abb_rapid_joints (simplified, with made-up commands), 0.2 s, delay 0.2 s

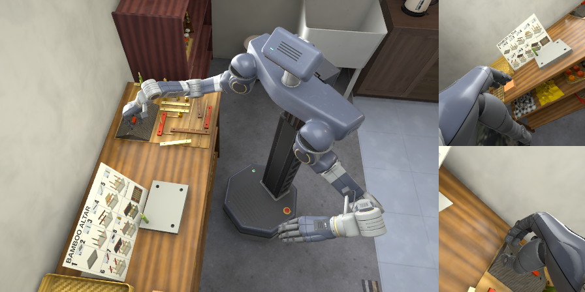R joints 55 58 -48 92 27 -96 34, 546 -405 254, 0 0 -100, 85 -53 0, 21, tips 15 29 125, 24 65 126, 6 65 125, -10 40 66, -21 39 59. L joints 100 70 -38 101 113 -104 -31, 312 408 396, 19 -15 -97, -77 60 -24, 96, tips 15 12 123, 21 -106 124, 4 -106 125, -13 -107 122, -28 -104 102. Torso joints 624. Base. Camera 683 496 1374, -30 -44 -85, -83 56 0
T_ROB_R: MoveAbsJ [54.5,58.3,-47.5,91.7,26.7,-96.5,34.1], v10, fine, tool0;
T_ROB_R: g_MoveTo 20.9;
T_ROB_R: Set_thumb [15.1,29.0,124.6];
T_ROB_R: Set_index [24.1,64.9,125.6];
T_ROB_R: Set_middle [6.5,64.9,125.4];
T_ROB_R: Set_ring [-10.0,40.1,66.0];
T_ROB_R: Set_little [-21.2,39.2,59.4];
T_ROB_L: MoveAbsJ [100.2,70.3,-37.9,100.8,113.2,-103.7,-31.3], v10, fine, tool0;
T_ROB_L: g_MoveTo 96.0;
T_ROB_L: Set_thumb [15.1,12.0,123.1];
T_ROB_L: Set_index [21.1,-105.7,124.2];
T_ROB_L: Set_middle [4.0,-106.2,125.3];
T_ROB_L: Set_ring [-12.5,-106.9,121.5];
T_ROB_L: Set_little [-28.1,-104.4,102.2];
Set_torso [623.8];
Set_base [0.0,0.0,0.0];

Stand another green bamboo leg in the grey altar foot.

T_ROB_R: MoveAbsJ [64.8,57.4,-44.0,88.8,27.8,-94.2,25.9], v300, fine, tool0;
T_ROB_R: g_MoveTo 20.7;
T_ROB_R: Set_thumb [15.1,29.2,124.8];
T_ROB_R: Set_index [24.4,64.9,125.6];
T_ROB_R: Set_middle [6.5,65.0,125.6];
T_ROB_R: Set_ring [-10.1,40.2,65.8];
T_ROB_R: Set_little [-20.7,39.3,59.5];
